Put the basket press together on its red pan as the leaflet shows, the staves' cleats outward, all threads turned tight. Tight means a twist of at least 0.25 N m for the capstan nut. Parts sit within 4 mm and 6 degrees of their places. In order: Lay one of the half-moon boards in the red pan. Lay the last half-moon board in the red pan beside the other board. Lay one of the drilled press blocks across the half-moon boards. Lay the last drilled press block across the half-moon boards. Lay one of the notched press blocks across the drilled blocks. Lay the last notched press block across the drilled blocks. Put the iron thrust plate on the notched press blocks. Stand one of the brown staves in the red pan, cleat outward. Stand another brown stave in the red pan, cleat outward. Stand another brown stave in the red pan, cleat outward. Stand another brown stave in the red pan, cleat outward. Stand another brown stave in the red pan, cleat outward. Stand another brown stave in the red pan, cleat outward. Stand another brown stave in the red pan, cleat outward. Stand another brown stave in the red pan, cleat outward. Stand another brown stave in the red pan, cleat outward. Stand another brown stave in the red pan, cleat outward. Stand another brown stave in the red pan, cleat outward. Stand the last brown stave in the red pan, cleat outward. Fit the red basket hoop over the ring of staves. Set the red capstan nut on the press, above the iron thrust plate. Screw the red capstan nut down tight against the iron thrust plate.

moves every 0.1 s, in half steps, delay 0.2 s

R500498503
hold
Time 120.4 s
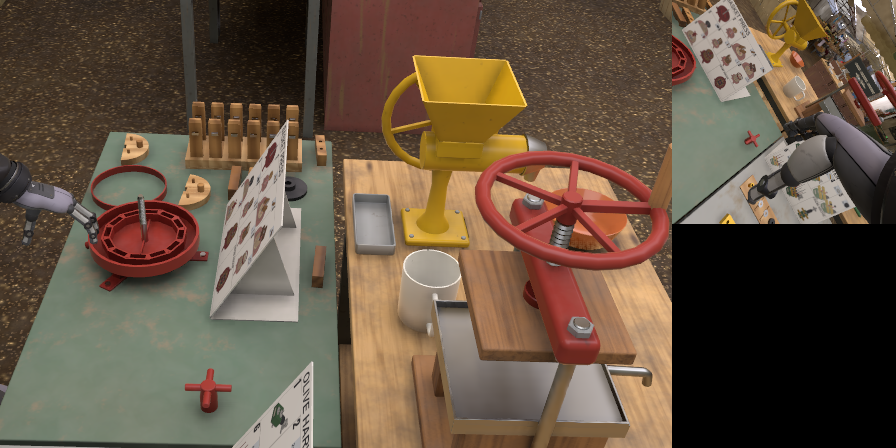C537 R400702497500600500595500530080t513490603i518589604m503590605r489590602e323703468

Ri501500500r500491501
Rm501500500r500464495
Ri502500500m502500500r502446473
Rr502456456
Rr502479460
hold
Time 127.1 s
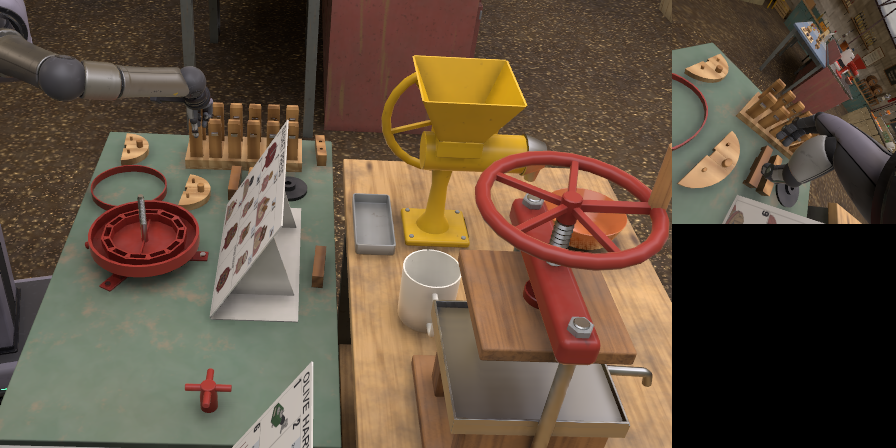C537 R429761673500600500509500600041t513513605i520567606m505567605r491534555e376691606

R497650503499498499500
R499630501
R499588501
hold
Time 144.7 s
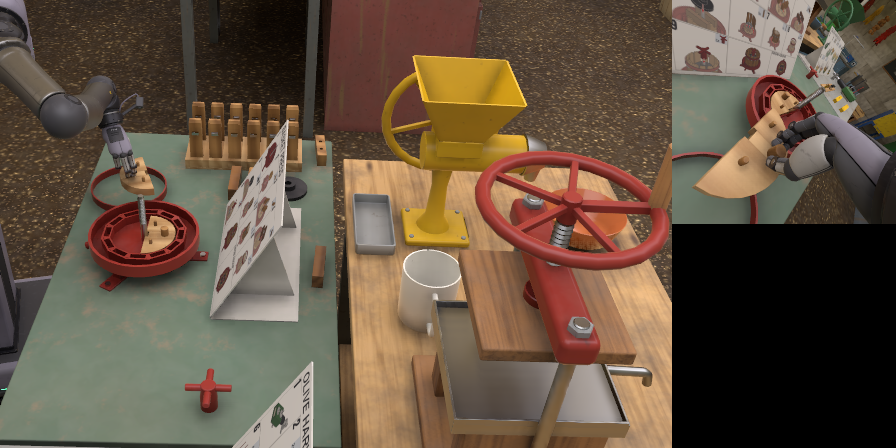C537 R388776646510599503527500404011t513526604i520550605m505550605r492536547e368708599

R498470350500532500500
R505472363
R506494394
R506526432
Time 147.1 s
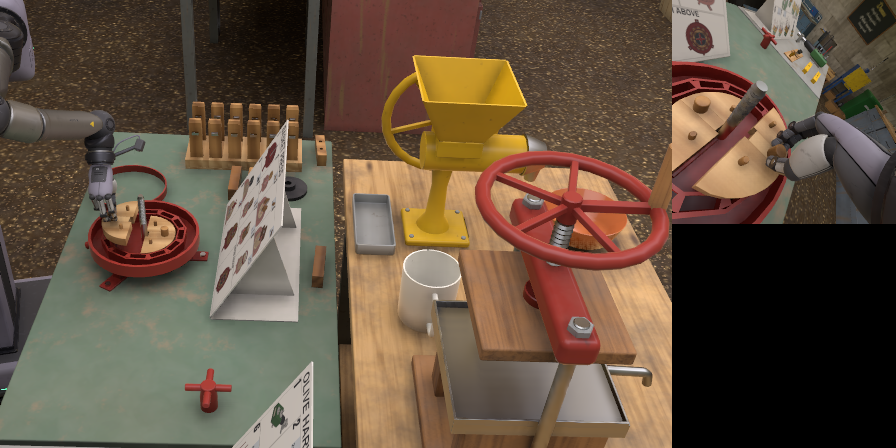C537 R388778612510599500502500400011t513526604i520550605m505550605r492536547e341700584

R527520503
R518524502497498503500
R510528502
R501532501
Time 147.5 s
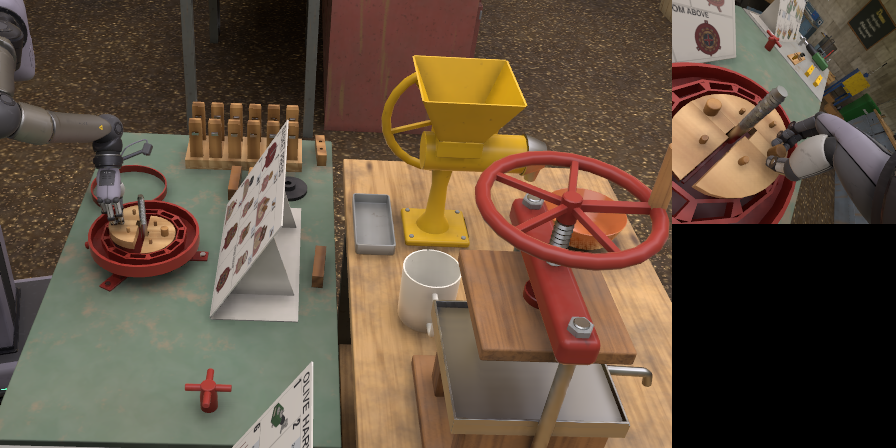C537 R392781612508600499504498400011t513526604i520550605m505550605r492536547e347701586

R499530501
R499522501
hold
hold
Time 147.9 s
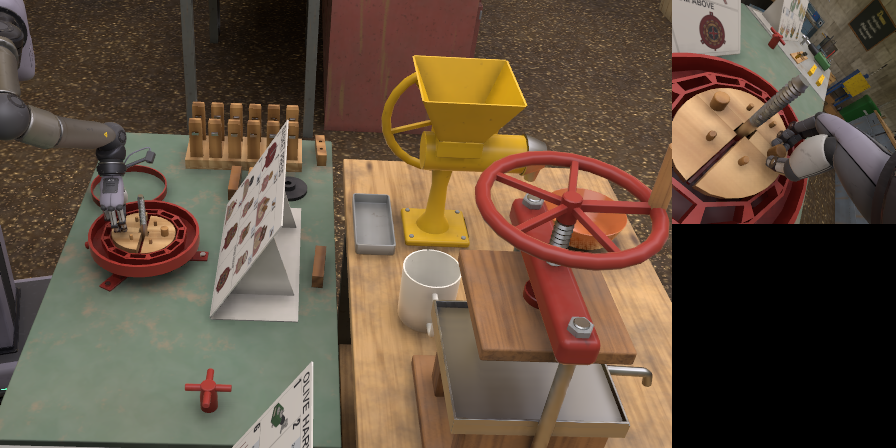C537 R392786612508600498504498400011t513526604i520550605m505550605r492536547e350703587

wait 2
R501502501
R504506502t500508498i499496499m500496498
Rt500503499i500499499m500498499
Rt500499500i500501500m500501500
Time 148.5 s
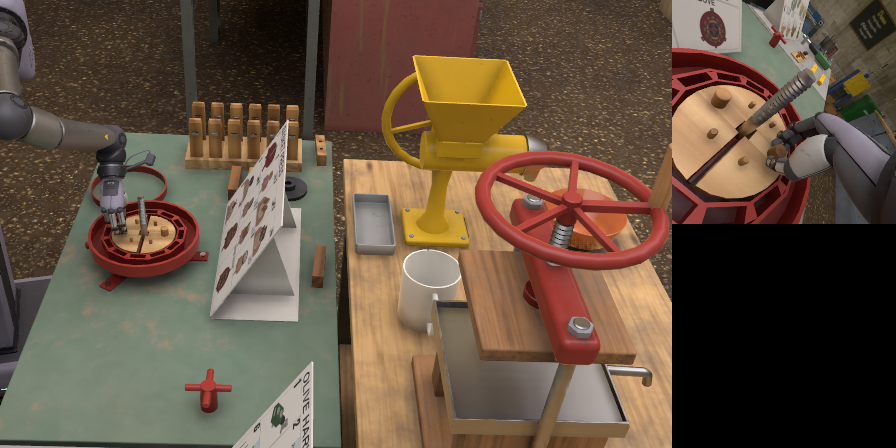C537 R392787612508600498504498400011t513526604i520550605m505550605r492536547e350703587

Rt500498500i500502500m500502500
R500500503t500497500i500503500m500504500
Rt500496500i500504500m500504500
Rt500492500i500510500m500510500r500499504
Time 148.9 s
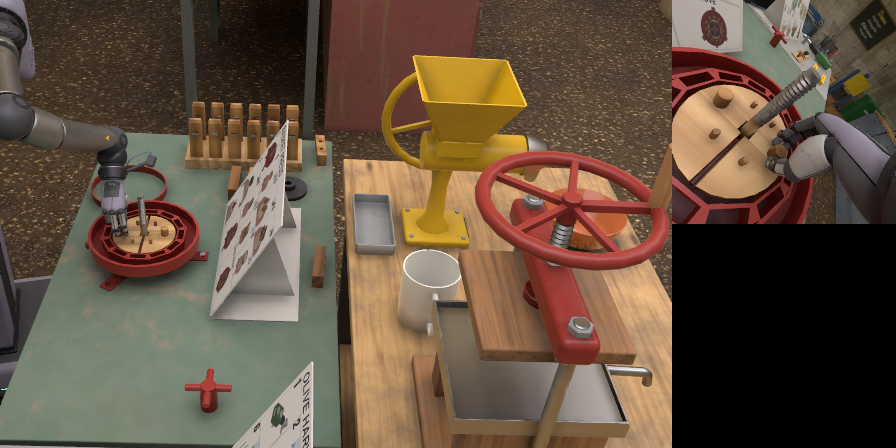C537 R393788612508600498504498400015t513524604i520552605m505553605r492536547e351703587

Rr500499505
Rr500500506
Rr500499505
Rr500499504
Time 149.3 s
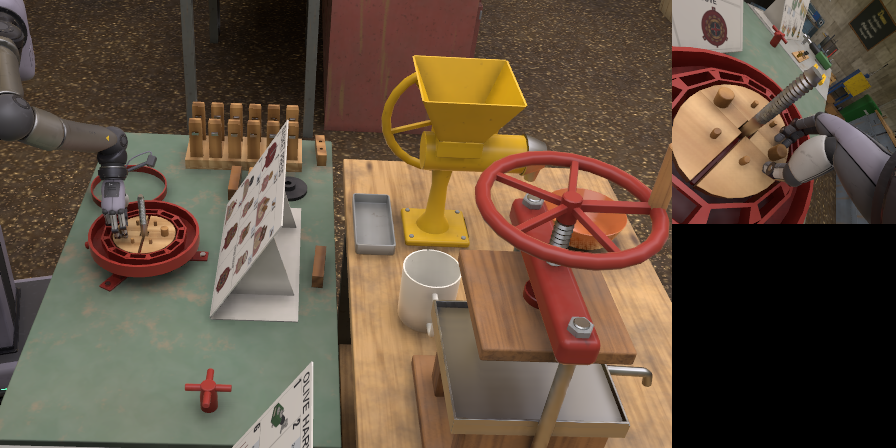C537 R393788612508600498504498400032t512517604i520561605m505562605r492535551e351703588

Ri499501500
hold
hold
hold
R500458500
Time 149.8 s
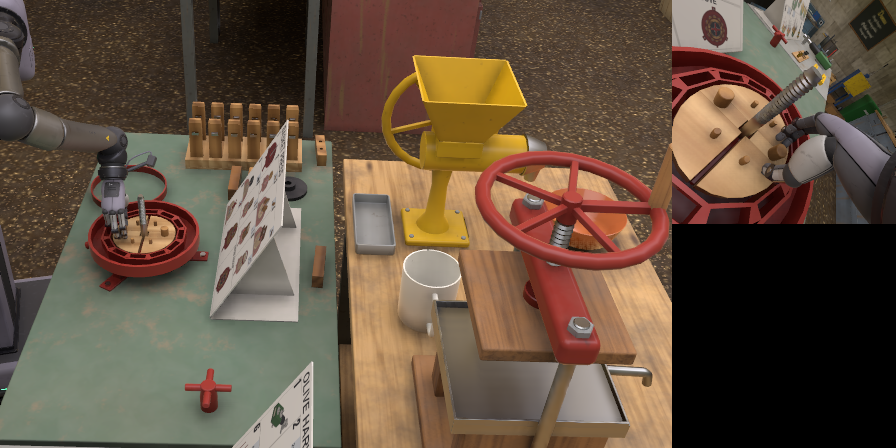C537 R393788612508600498504498400034t512516604i520563605m506563605r492534555e351703588

R501418504
R508388520
R516386545
R533412584
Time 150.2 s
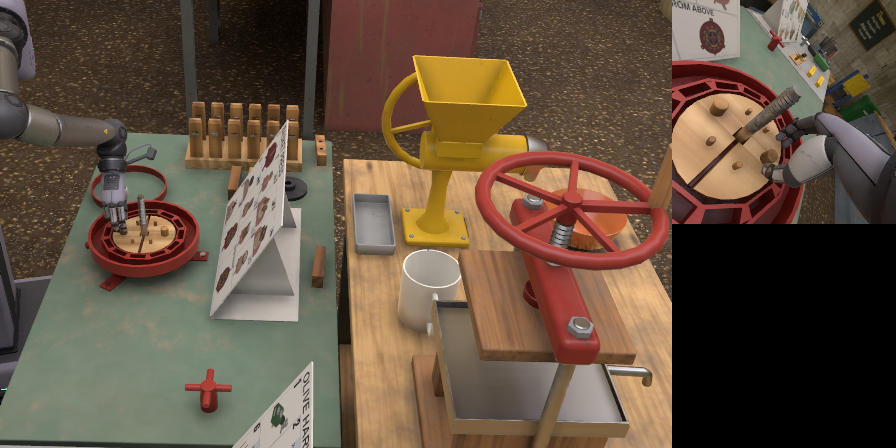C537 R393778613508600498504498400034t512516604i520563605m505563605r492534555e346701586

R551444618e604514549
R564476642500494500500e637524578
R575498651500488503500e640530597
R584510648501474504500e624528603
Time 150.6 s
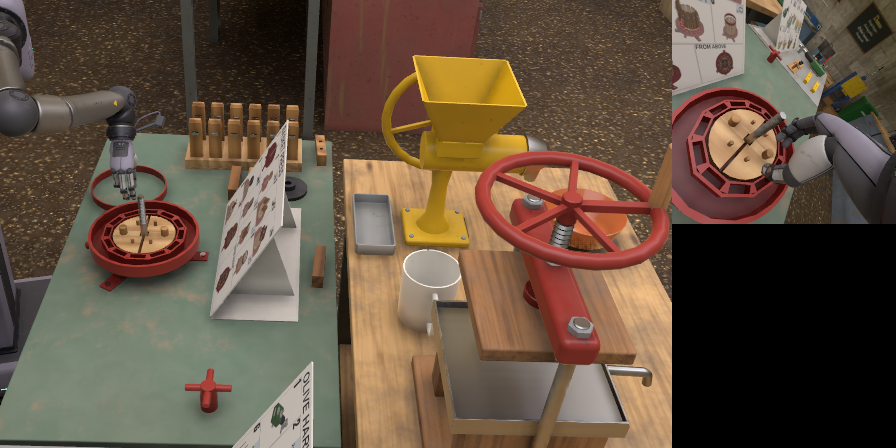C537 R401767628508600498505498400034t512516604i520563605m505563605r492534555e359702592

R593514643500460506500e608522610
R606516634500442506500e587516604
R615516626498428507500e569506594
R624518617497412508500e556504587
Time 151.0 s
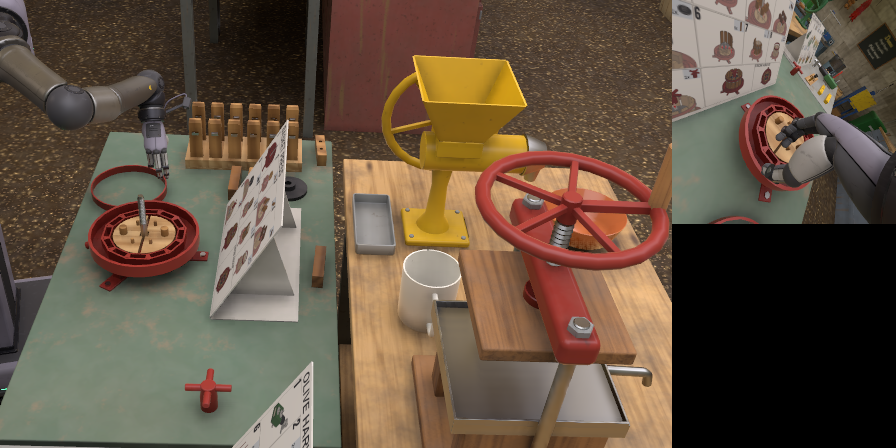C537 R416769652505600499524498403034t512516604i520563605m505563605r492534555e379706609

R630518609495402510500
R635520604494392508500
R639524595491388508500
R636532587490386507500e524508568
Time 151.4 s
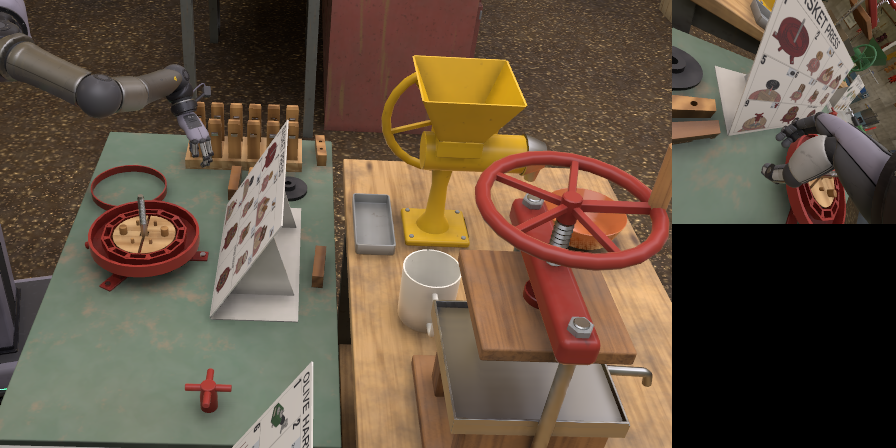C537 R436773670499600499569500427034t512516604i519563605m505563605r492534555e388706623

R627540571490390504500
R596552537490410501500
R562562500493434498500
R531572474497458497500
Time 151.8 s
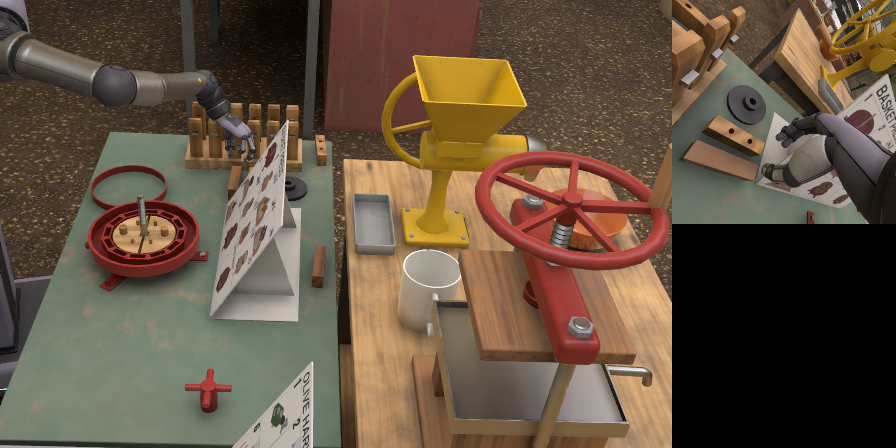C537 R457779682497600492598501479034t512516604i519563605m505563605r492534555e391708634

R513576467499476499500
R503556473499488499500
R499532487
hold
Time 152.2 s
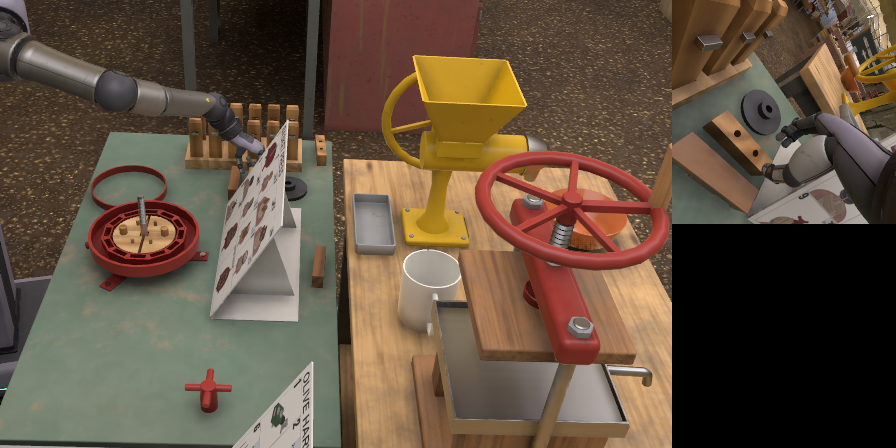C537 R461790679499599490600501497034t512516604i519563605m505563605r492534555e391712635

hold
hold
hold
hold
hold
